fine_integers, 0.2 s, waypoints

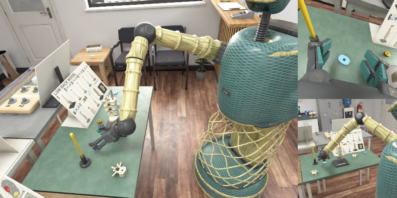R 932 -105 83, 66 -49 -57, -59 -81 0, 84. Base. Camera 885 669 860, -26 -76 -60, -92 38 -8
93194,-10509,8319,24267,-7927,12675,8425,0,0,0

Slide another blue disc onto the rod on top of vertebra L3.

93793,-11242,6388,24268,-7931,12672,6229,-9,-1,-4
